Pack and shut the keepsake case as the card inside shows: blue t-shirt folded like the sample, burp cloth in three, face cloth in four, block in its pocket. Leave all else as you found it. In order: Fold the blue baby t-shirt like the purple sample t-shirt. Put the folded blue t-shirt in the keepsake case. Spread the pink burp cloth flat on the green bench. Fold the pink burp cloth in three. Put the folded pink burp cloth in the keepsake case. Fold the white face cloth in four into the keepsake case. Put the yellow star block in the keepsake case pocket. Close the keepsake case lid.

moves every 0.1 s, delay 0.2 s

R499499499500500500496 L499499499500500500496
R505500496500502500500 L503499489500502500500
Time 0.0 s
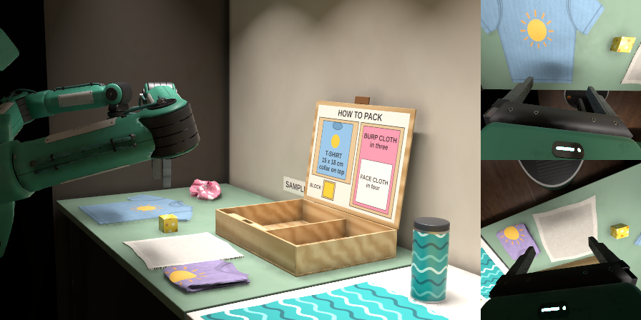C509 R446576630500600500468500595110e461532539 L402579727500600500533500406110e313538753

R514500492500504500496 L509500475500504500495
R521501489500506500500 L514501465500506500500
R522501489500506500495 L514501463500506500496
R521501489500506500500 L513501464500506500500e527480495
R521501489500506500496 L513501464500506500496
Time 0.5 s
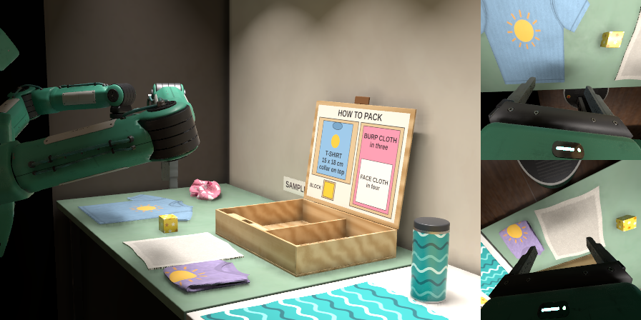C509 R451576627500600500473500596102e461533536 L405579718500600500528500404102e319534752

R521501489500506499500 L513501464500506500500
R521501489500506499496 L514501464500506500495
R521501490500506500500 L514501464500506499500e531484490
R521501490500506500496 L514501464499507499496e531484488
R521501489500506500500 L513500464499507500500e532485487
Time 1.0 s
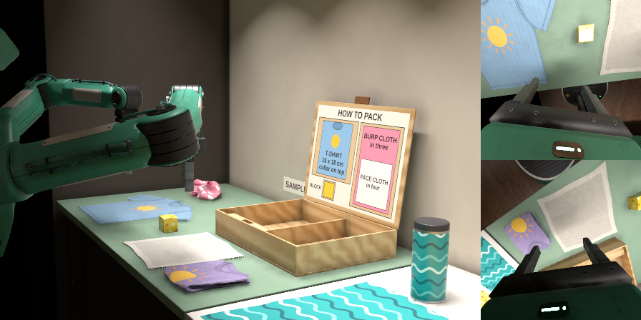C509 R464577622500600500485500599089e461534530 L414581697500600501516501401089e335524749

R521501489501506500495 L513500464500506500496
R521501490501506499500 L513501464500506500500
R521501490500506499496 L514502465500506500496
R521500490500506500500 L514501465500506500500e534490482
R520501490500506500496 L513501465499506500495e533490480
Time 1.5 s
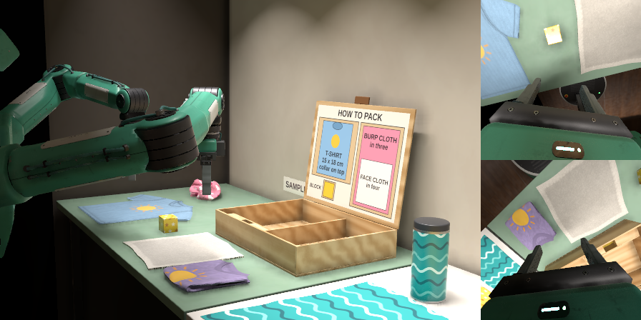C509 R476578616500600501497499600076e461536526 L422582677500600500504500400076e352516741

R520501490500506499500 L513501464499506499500
R521500490500506499496 L513501465500506499496
R521500490500506500500 L514501465500506500500
R521501490500506500495 L514501465500506500496e531495476
R521501490500506500500 L514502465500507500500e530496474
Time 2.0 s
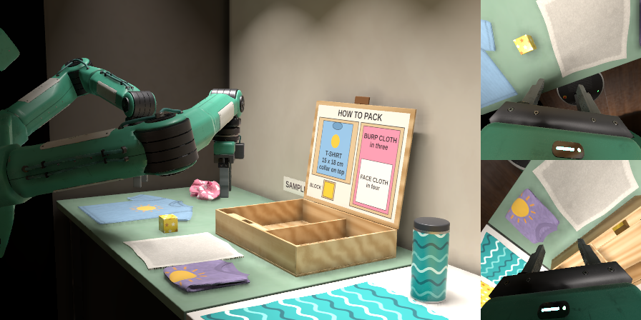C509 R488579611500600500509500600068e461537523 L429583658500600500492500400068e370511730

R520501490500506500496 L513501465500507499496e529498474
R520501490500506499500 L513501465499506499500e528500473
R520501491500506499496 L513501465499506500495
R521501491500506500500 L513501465500506500500
R521500491500506500500 L514501465500506500500
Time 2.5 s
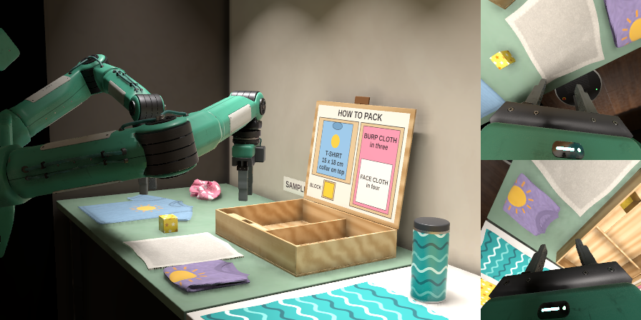C509 R500580605500600501520499598055e461538522 L437584638500600500480500402055e386509716

R514500493500505499500 L510501474500505499500
R505499497
hold
R498498501 L498499502
hold
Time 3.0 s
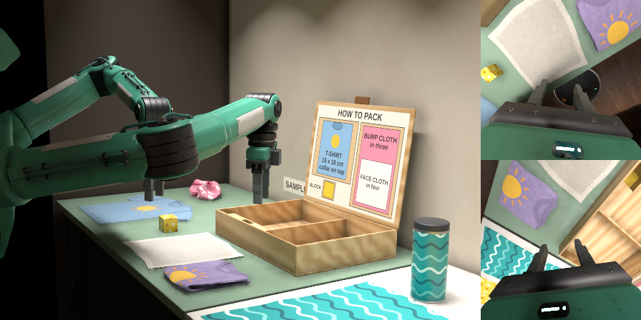C509 R508581602500600501528499596055e461539522 L442585625500600501472501404055e396510704

hold
hold
R498498501
hold
hold
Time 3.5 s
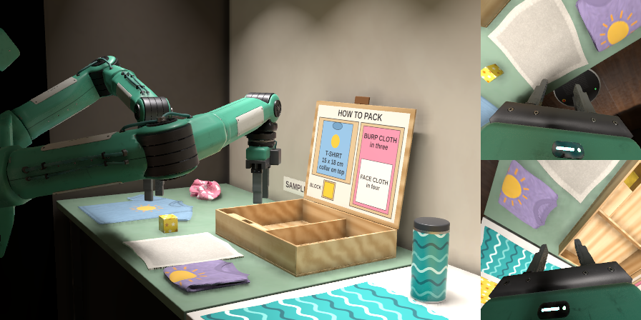C509 R508581602500600501528499596055e461539522 L442585626500600500472500404055e396510704

hold
B500500501
B501501507
B503503517
B506505529
B508507539
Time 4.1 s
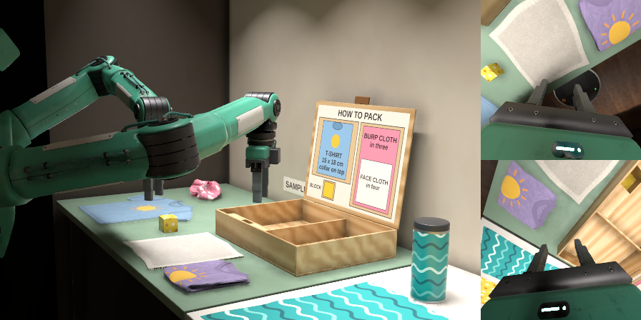C509 R508580605500600501526499596055e462539524 L442585627500600501474501403055e395510705

B509509549
B510511558
B512512565
B513513571
B513514575
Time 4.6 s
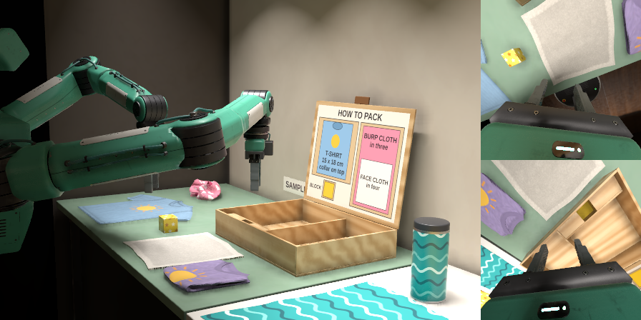C509 R505580643500600501509499600055e473539552 L436585654500600501492501400055e378510720

B514514577
B514514577
B514514576
B513514572
B512513568
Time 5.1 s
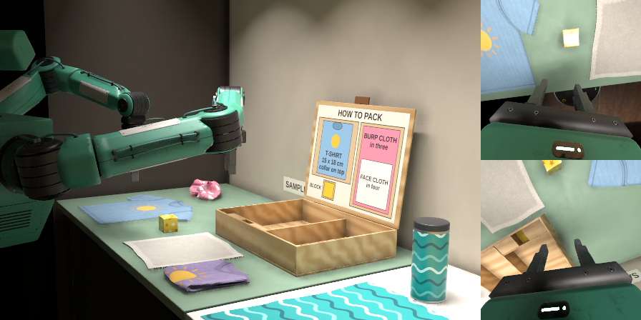C509 R486580702500600501480499598055e482539604 L417585693500600500520500402055e343510739

B511511562
B510510554
R500499498500500500500 B508508544
B506506534
B504504524
